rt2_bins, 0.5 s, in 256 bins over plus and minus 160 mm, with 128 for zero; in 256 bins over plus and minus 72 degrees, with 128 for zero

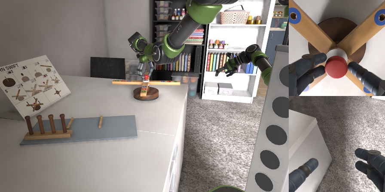R 482 -330 146, 68 -18 -71, -26 -97 0, 59, tips 0 -39 145, 12 37 146, -12 37 146. L 721 103 145, 0 1 -100, 12 -99 -1, 35, tips 0 27 146, 12 -25 146, -12 -25 146. Base. Camera -390 728 511, 81 -45 -37, -49 -87 -1

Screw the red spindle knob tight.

0 128 128 128 128 128 128 134 128 128 128 128 128 128 128 128 128 129 129 129 127 127 211 200 128 124 127 128 130 128 128 131 128 128 128 128
